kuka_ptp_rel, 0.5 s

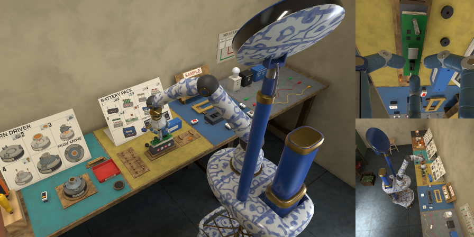R joints -42 35 -12 95 -5 52 61, 495 229 124, 8 -16 -98, 89 -42 15, 31, tips 0 -24 132, 20 12 133, -20 11 132. Torso joints 531. Base. Camera -491 800 1138, 64 -45 -62, -57 -82 0

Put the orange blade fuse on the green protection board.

PTP_REL {A1 17.54, A2 -20.80, A3 5.44, A4 29.14, A5 5.71, A6 -31.17, A7 -30.33}
